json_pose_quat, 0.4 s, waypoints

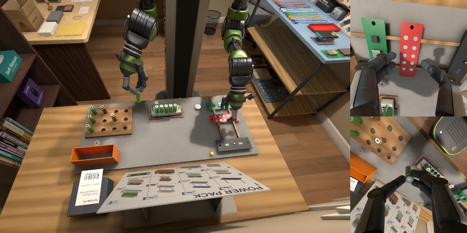R 443 -284 203, 13 -1 -99, -70 71 -9, 9, tips 0 -14 145, 12 12 147, -12 12 146. L 507 123 63, -2 -1 -100, 100 0 -2, 52, tips 0 35 146, 12 -34 147, -12 -34 147. Base. Camera 900 -199 688, -54 9 -84, 12 99 3
{"right": {"position": [0.443, -0.284, 0.203], "rotation": [0.057, -0.379, 0.923, -0.027], "gripper": 0.009, "thumb": [0.000, -0.014, 0.145], "index": [0.012, 0.012, 0.147], "middle": [-0.012, 0.012, 0.146]}, "left": {"position": [0.507, 0.123, 0.063], "rotation": [0.005, -0.707, -0.707, 0.010], "gripper": 0.052, "thumb": [0.000, 0.035, 0.146], "index": [0.012, -0.034, 0.147], "middle": [-0.012, -0.034, 0.147]}, "base": [0.000, 0.000, 0.000]}

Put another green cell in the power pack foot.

{"right": {"position": [0.405, -0.192, 0.182], "rotation": [0.085, -0.377, 0.921, -0.037], "gripper": 0.000, "thumb": [0.000, -0.009, 0.143], "index": [0.012, 0.008, 0.146], "middle": [-0.012, 0.009, 0.145]}, "left": {"position": [0.506, 0.123, 0.063], "thumb": [0.000, 0.036, 0.146], "index": [0.012, -0.035, 0.147], "middle": [-0.012, -0.035, 0.147]}}
